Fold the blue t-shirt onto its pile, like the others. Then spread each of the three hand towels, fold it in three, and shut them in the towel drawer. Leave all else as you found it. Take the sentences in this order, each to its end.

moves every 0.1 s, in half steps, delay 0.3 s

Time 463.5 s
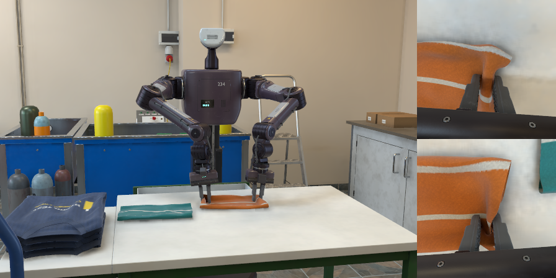C509 R497640686510600501401510488017e435534721 L549640693491600499599509512018e596536747

R504502504502500494500 L496504502498498506500
R504504504500500494495 L496504502500500506496
R504504504500500494500 L494504502500500506500
R500504502500500496500 L494504504500500506500
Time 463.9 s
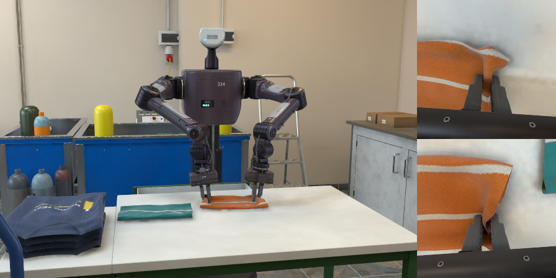C509 R497640686514599502402514488011e434535721 L548640693487599498598513512011e597537748

R500504502500500496500
L494504504
L494504504500500502500
hold
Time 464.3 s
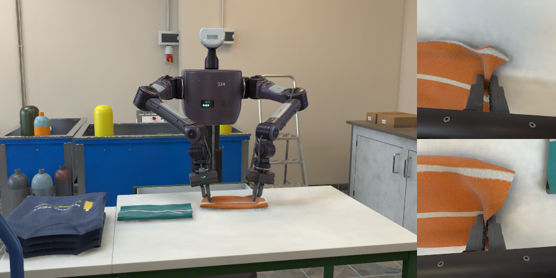C509 R498640687517598502402517488005e432535722 L548640693484599498598517512007e599537748

hold
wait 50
R498502502 L494502504
R498498502 L494498502
R498490502 L498490502
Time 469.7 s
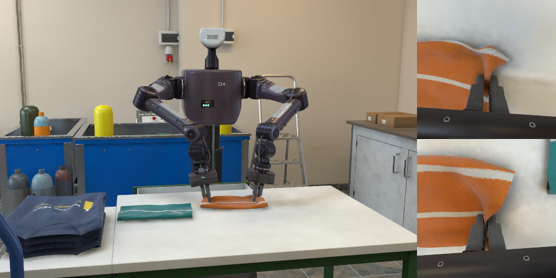C509 R498640687518598502402518488005e431535722 L548640693483599498598517512007e599537748

R498480500 L500480502
R498472500 L502472502
R498470502 L502470502
R498472502 L502470500
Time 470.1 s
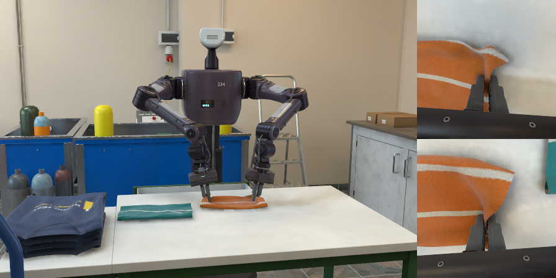C509 R498638686517598502402518488005e431534722 L548638693483599498598517512006e599536749

R498478500 L502478500
R500486500 L500488500
L500494500
R498498502
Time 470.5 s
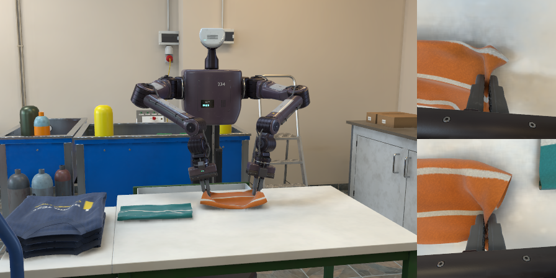C509 R498632686518598502402518488005e429531722 L548632693483598498598518512006e601534749

hold
hold
hold
R500486504 L502486504
R500470504 L502470506e500480496
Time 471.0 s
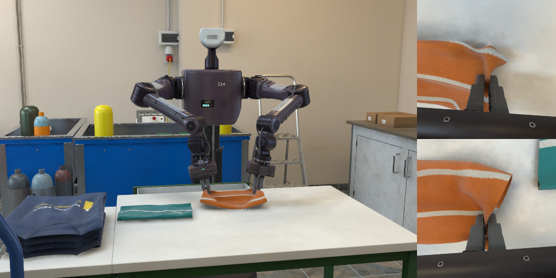C509 R498632686518598502402518488005e429531722 L548632692483598498598518512006e601533749

R498456508e496472502 L500456508
R496446512 L499448514
R491448520 L497448522
R489454532 L493454532
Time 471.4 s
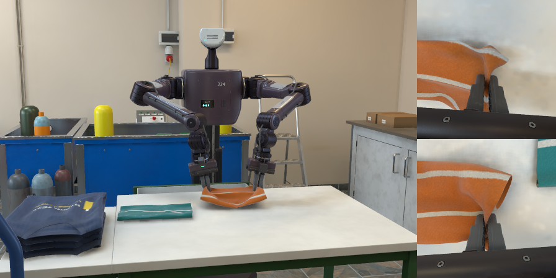C509 R498626686518598502402518488005e428527722 L548626693483598498598517512006e602530750

R483466539 L486466542
R478476545 L482476549
R476486549 L480486553
R476492549 L480490553
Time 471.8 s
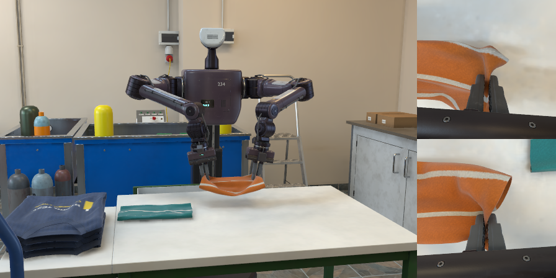C509 R496616692518598502402518488005e422522725 L546617699483598497598518512006e607526753

R481496537 L486496542
R487498524 L491498526
R492500512 L497500514
R496500504
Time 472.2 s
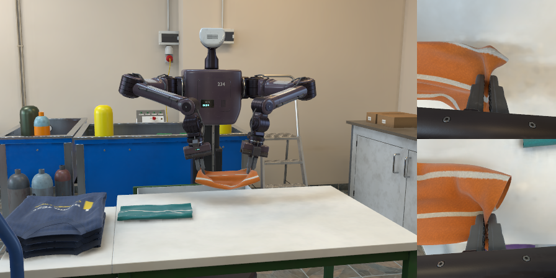C509 R491614702518598502402518488005e414522728 L542614709483598497598518512006e610526756

hold
L502500502
R498500500500500502500
B494498500
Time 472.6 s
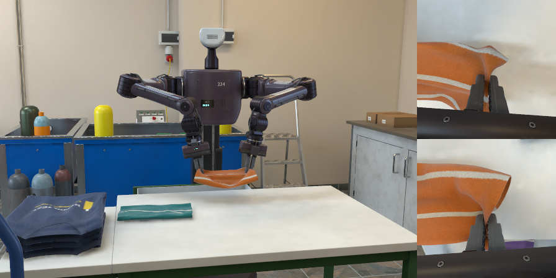C509 R491614703518598502402518488005e413522728 L542614711482598498598518512006e610526756

B483494501
R496498506 B471489501
B461485501
B452481502
B445479502
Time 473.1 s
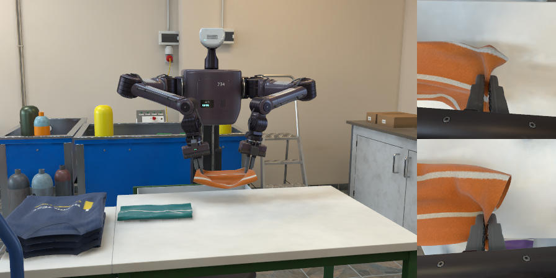C509 R489615707517598503402517488005e410522734 L540615714482598498598518513006e607526763

B442478502
B442478502
B444478502
B447480502
